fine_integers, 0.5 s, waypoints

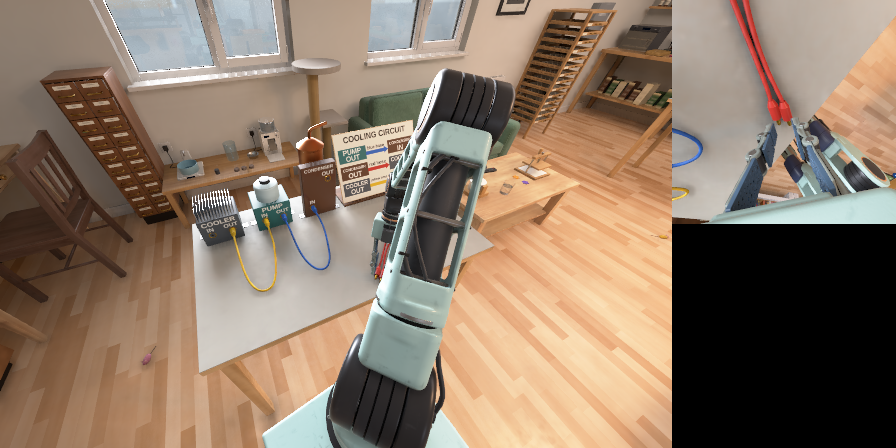R 324 -278 50, -18 23 -96, -79 -62 0, 29. Base. Camera -10 92 704, 62 -38 -69, -52 -85 0
32403,-27821,5024,-26866,13054,3981,2864,0,0,0

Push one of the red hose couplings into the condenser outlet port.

32796,-24402,3651,-26802,13165,4021,2865,-31,7,1
